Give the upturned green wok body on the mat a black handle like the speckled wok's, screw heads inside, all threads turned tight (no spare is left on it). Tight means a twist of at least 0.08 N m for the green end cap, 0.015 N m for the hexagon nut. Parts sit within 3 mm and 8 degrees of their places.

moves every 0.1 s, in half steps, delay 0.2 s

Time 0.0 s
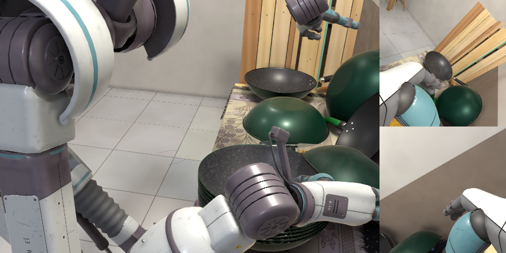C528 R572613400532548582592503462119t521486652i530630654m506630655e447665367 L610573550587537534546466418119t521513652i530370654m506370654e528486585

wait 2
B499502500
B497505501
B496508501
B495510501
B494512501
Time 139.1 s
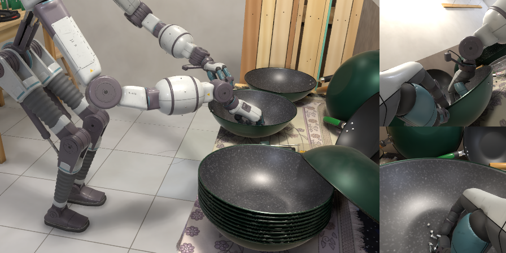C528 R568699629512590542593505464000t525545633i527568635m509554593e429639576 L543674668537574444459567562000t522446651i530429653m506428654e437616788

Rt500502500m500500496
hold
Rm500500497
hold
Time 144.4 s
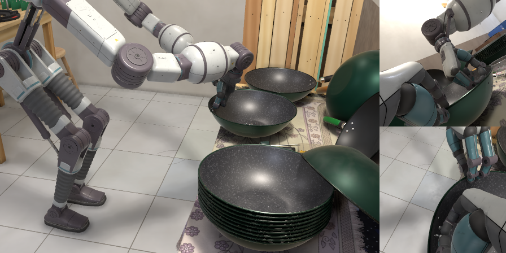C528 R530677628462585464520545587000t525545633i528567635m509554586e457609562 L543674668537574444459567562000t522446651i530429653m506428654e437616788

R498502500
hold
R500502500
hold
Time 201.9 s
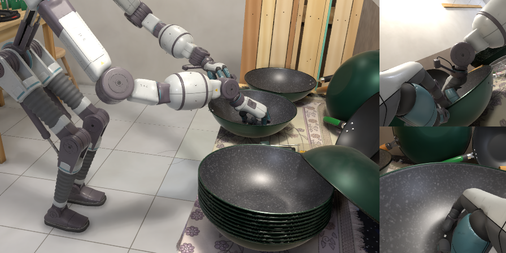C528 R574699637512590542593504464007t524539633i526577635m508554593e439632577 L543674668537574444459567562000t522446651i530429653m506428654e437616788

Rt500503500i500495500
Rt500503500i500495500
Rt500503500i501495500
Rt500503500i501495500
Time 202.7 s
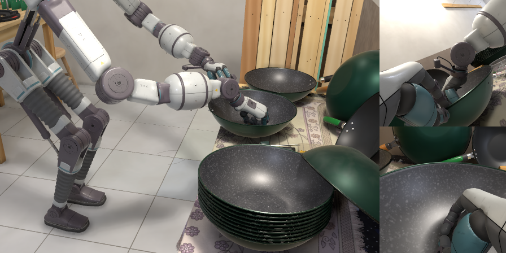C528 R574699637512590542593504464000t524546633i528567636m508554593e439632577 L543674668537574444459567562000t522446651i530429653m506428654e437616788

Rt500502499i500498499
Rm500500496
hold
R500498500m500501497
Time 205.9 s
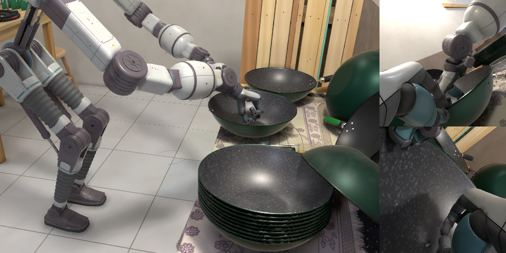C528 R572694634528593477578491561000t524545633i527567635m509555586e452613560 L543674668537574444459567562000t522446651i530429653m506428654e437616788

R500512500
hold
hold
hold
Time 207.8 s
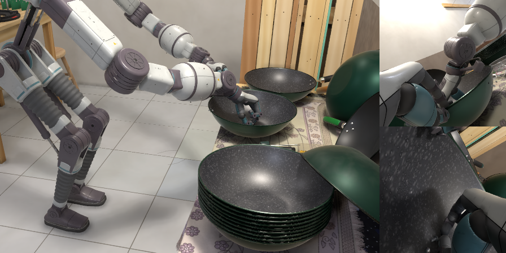C528 R572698634532591474574494567000t524545633i527567635m509555586e453613561 L543674668537574444459567562000t522446651i530429653m506427654e437616788

R500500500e500500500
hold
hold
hold
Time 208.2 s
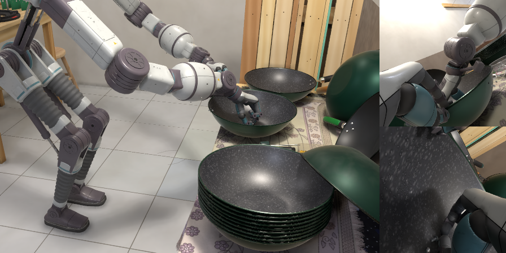C528 R572698634532591474574494567000t524545633i527567635m509555586e453613561 L543674668537574444459567562000t522446651i530429653m506427654e437616788

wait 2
Rt500502500
Rt500501500i500499500
Rt500499500i500501500
hold
Rt500499500
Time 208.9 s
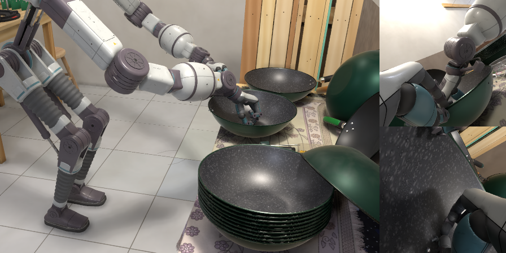C528 R572698634532591474574494567000t524545633i527567636m509555586e453613561 L543674668537574444459567562000t522446651i530429653m506427654e437616788

Rt500498500i500502500
Rt500497500i499503500
Rt500494500i499507500m500500501
Rt500494500i499509500m500500503
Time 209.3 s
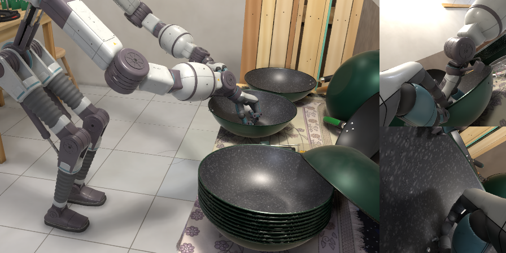C528 R572698634532591474574494567000t524544633i528569635m509555586e453613561 L543674668537574444459567562000t522446651i530429653m506427654e437616788

Rt500496500i499507500m500499504
Rt500499500m500499504
Rm500500504
hold
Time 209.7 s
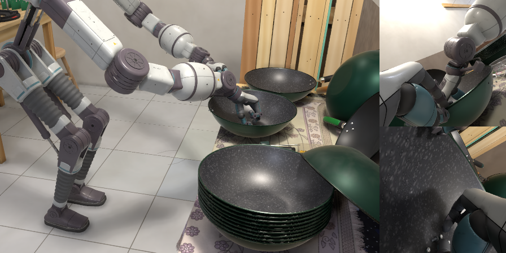C528 R572698634532591474574494567007t524538633i526578635m509554590e453613561 L543674668537574444459567562000t522446651i530429653m506427654e437616788

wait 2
Rm500500501
hold
R500494500
R500488500
R503480495
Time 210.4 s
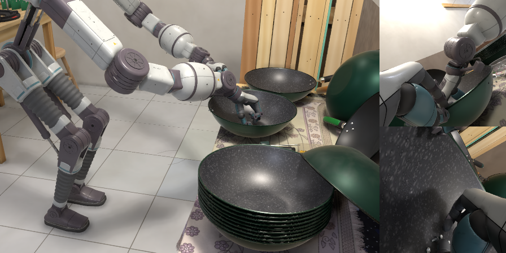C528 R572697634532591474574494567007t524538633i526578635m509554593e453613561 L543674668537574444459567562000t522446651i530429653m506427654e437616788

R508476490
R508480490
hold
R500500500
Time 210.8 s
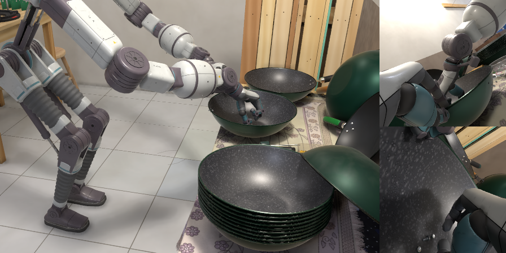C528 R573693632532591474574494567007t524538633i526578635m509554593e453611559 L543674668537574444459567562000t522446651i530429653m506427654e437616788

hold
hold
R498502502501490504500
R495502503502474508500
R496498501502466510500
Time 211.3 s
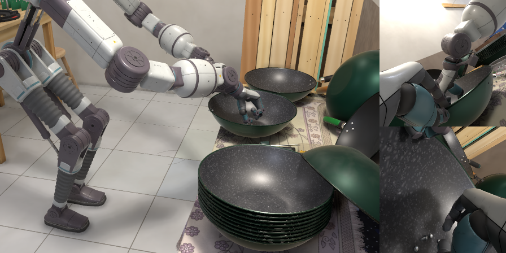C528 R572693633531592475572495569007t524538633i526578635m509554593e454610558 L543674668537574444459567562000t522446651i530429653m506427654e437616788

R496500499502466512500
R495500497503466514500e533446493
R495500497503466514500e521468502
R496498501505466513500
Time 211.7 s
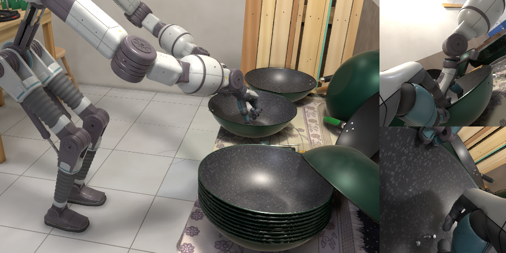C528 R571693634530594484552498585007t524538633i526578635m509554593e461598555 L543674668537574444459567562000t522446651i530429653m506427654e437616788

R496500503504466511500
R496500503502466512500
R495502503503466514500
R495500503502466512500
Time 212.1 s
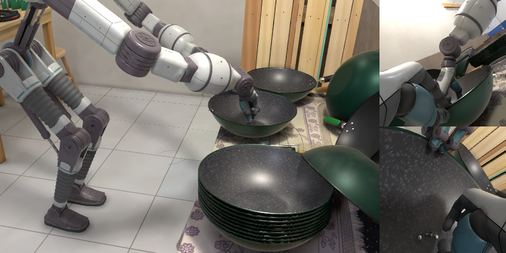C528 R569693635524597494525500597007t524538633i526578635m509554593e463598559 L543674668537574444459567562000t522446651i530429653m506427654e437616788

R495502505502466512500
R496504503502466512500
R496510503502468510500
R498510502500478508500
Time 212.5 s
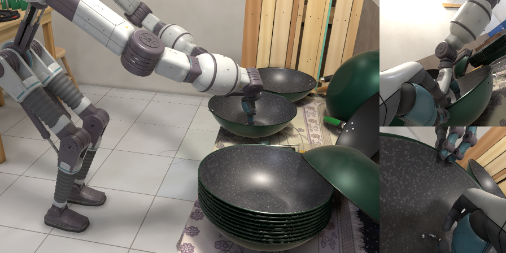C528 R568694636517599502503498600007t524538633i526578635m509554593e466599569 L543674668537574444459567562000t522446651i530429653m506427654e437616788

hold
R500500500
hold
hold
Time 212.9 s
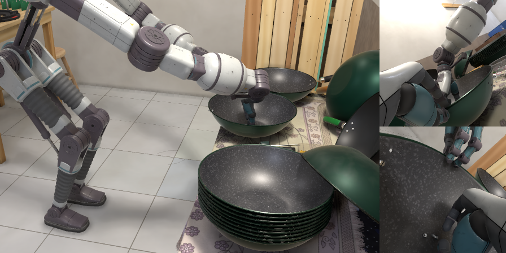C528 R567695637513599503493497600007t524538633i526578635m509554593e469599576 L543674668537574444459567562000t522446651i530429653m506427654e437616788

R498502498
R490504500498500502500
R485506499499500504500
R487506498499500506500
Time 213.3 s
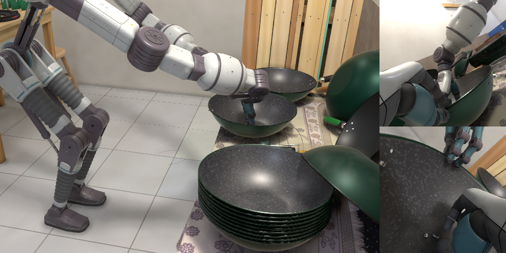C528 R566695636513599503493498600007t524538633i526578635m509554593e469599576 L543674668537574444459567562000t522446651i530429653m506427654e437616788

R492510500
R496512501
R498510500
hold
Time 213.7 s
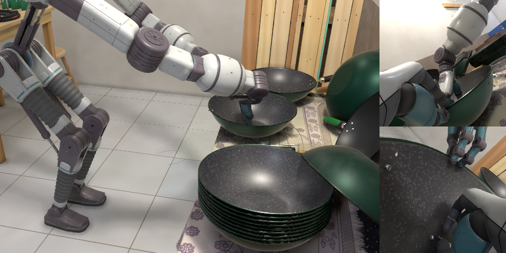C528 R564698636510599502493498600007t524538633i526578635m509554593e468600576 L543674668537574444459567562000t522446651i530429653m506427654e437616788

R500502500
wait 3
R500502500
hold
R500502500
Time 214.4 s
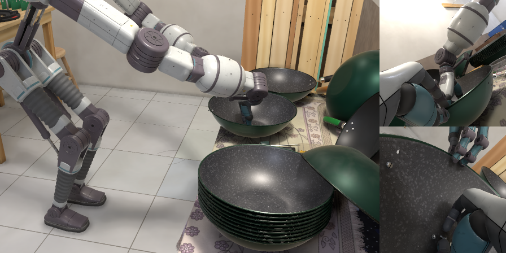C528 R564698636510599502493498600007t524538633i526578635m509554593e468600577 L543674668537574444459567562000t522446651i530429653m506427654e437616788

R500502500
R500504500
hold
hold
R500504500
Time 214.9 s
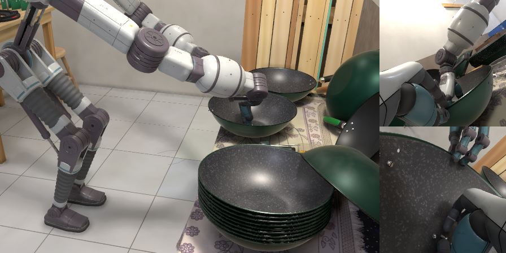C528 R564699636510599502493498600007t524538633i526578635m509554593e468601577 L543674668537574444459567562000t522446651i530429653m506427654e437616788

hold
R500500500
Ri500500501
hold
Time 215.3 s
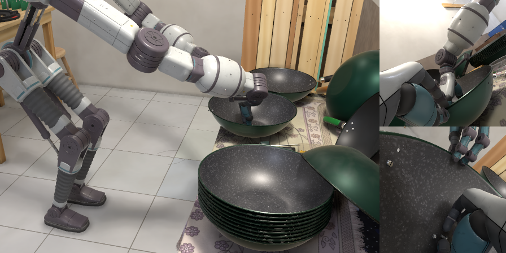C528 R564699636510599502493498600007t524538633i526578635m509554593e468601578 L543674668537574444459567562000t522446651i530429653m506427654e437616788

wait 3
Rt500502500i500498500
Rt500505500i500495500
hold
Ri500495500
Rt500503500i500495500
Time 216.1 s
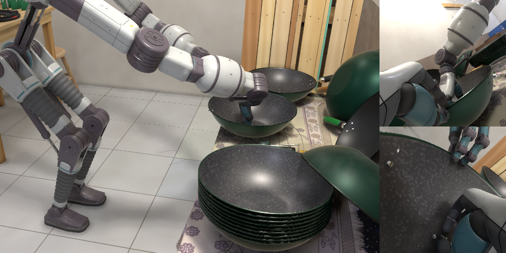C528 R564699636510599502493498600003t524541633i527575635m509554593e468601577 L543674668537574444459567562000t522446651i530429653m506427654e437616788

Ri500495500
Rt500503500i500495500
Rt500503500i500495500
Rt500504500i500497500
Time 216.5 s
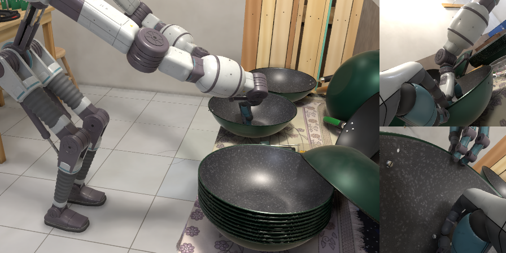C528 R564699636510599502493498600000t524545633i527568635m509554593e468601577 L543674668537574444459567562000t522446651i530429653m506427654e437616788

Rt501500500i500500499
Rt500501499i500499499m500500498
Rm500499496
Rt500502499i500497499
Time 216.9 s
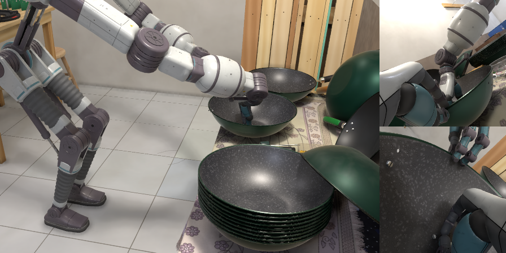C528 R564699636510599502493498600000t524547633i528567635m509554593e468601577 L543674668537574444459567562000t522446651i530429653m506427654e437616788

Rm500500496
Rm500500496
Rm500500496
Rm500500496
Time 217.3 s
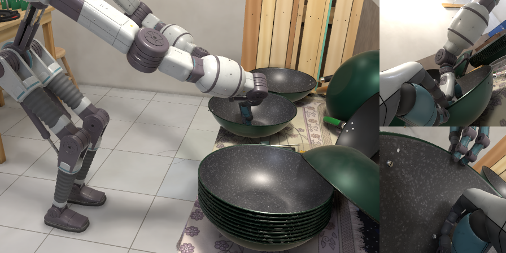C528 R564699636510599502493498600000t524547633i528566635m509554588e468601577 L543674668537574444459567562000t522446651i530429653m506427654e437616788

R500498500m500501497
R500494500
R500490500
R500488498 Lt503482492i500514494m501504498
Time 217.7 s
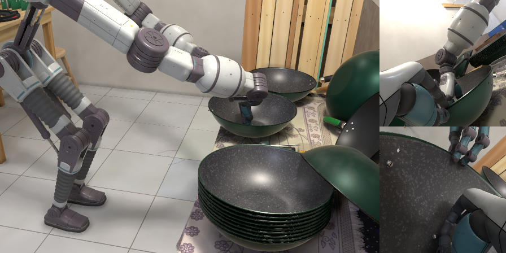C528 R564698636510599502493498600000t524547633i528566635m509555583e468600577 L543674668537574444459567562000t522446651i530429653m506427654e437616788

hold
hold
hold
R500498500502502500500
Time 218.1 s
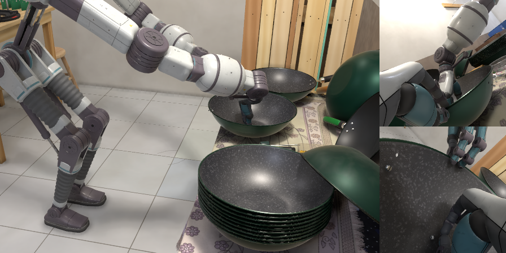C528 R564697636510599502493498600000t524547633i528566635m509555583e468600575 L543674668537574444459567562000t522445651i530428653m506427654e437616788

R502496498502512500500
R503494495502524502500
R501494496502530502500
R502498491502534502500
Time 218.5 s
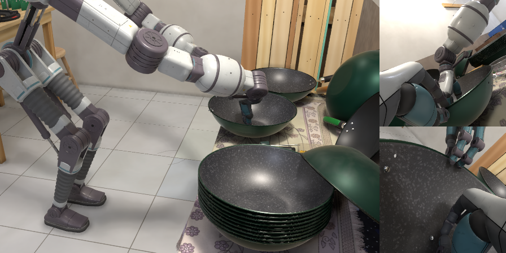C528 R565696636510599502500498600000t524547633i528566635m509555583e467601572 L543674668537574444459567562000t523445651i530428653m506427654e437616788

R502500491502536502500
R502500491502536500500e485496458
R503500493502536500500e488492460
R505498493502536500500
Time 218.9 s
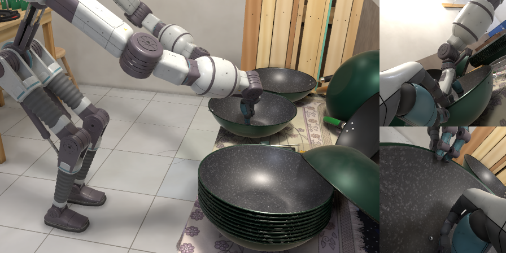C528 R565696634509600500529497596000t524547633i528566635m509555583e463601563 L543674668537574444459567562000t523445651i530429653m506427654e437616788

R502500491502536502500
R502498491502536502500
R501500494504536501500
R503500493504536499500
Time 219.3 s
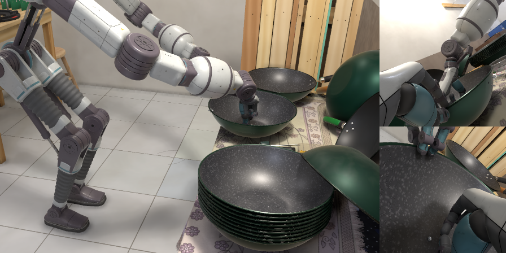C528 R566695632507600499551497586000t524547633i528566635m509555583e461599556 L543674668537574444459567562000t523445651i530429653m506427654e437616788

R502500491502536500500e500484482
R503500493502536502500
R503500495502536502500
R501502494502536502500
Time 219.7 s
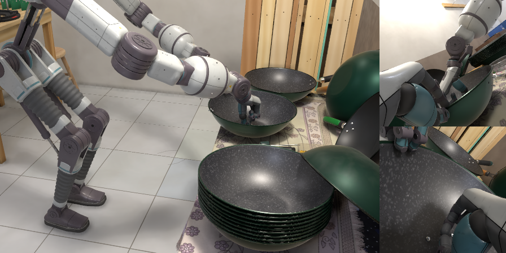C528 R567695631506600499575496566000t524547633i528566635m509555583e460597552 L543674668537574444459567562000t523446651i530429653m506427654e437616788

R503500493502536502500
R502500491502536502500
R503500493500536502500e485526505
R503500493500536502500
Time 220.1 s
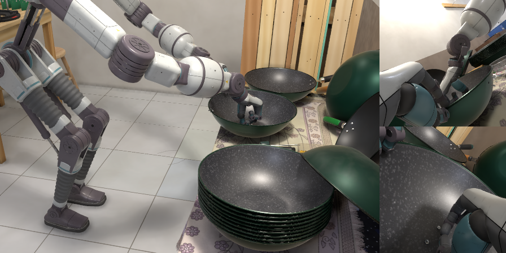C528 R567696629504600499590496544000t524547633i528566635m509555583e457602552 L543674668537574444459567562000t523445651i530428653m506427654e437616788

R503500495500536500500
R503500493500538500500
R503500493502538502500e491522518
R503500493502536502500
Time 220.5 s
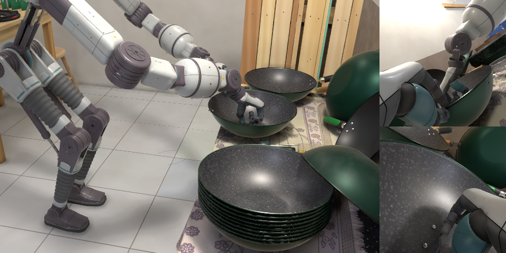C528 R568695627503600499598497517000t524547633i528566635m509555583e454608555 L543674668537574444459567562000t523445651i530428653m506427654e437616788

R503502493500536502500
R503504493500534502500
R503510495500528500500
R502516498498522500500
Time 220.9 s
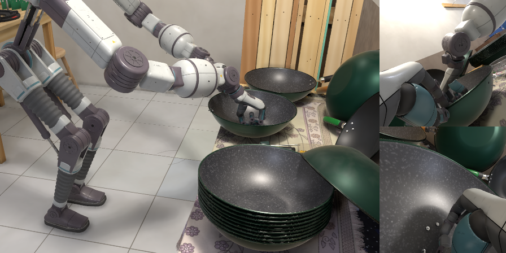C528 R569695625501600500600499490000t524547633i528566635m509555583e453612559 L543674668537574444459567562000t523445651i530429653m506427654e437616788

R500512498498512500500
hold
hold
hold
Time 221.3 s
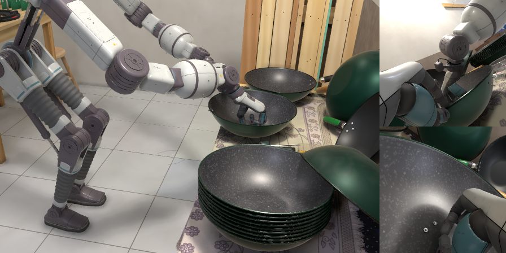C528 R569698625501600500598499480000t524547633i528566635m509555583e452614562 L543674668537574444459567562000t523445651i530429653m506427654e437616788

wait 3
R500502500
hold
R500504500
hold
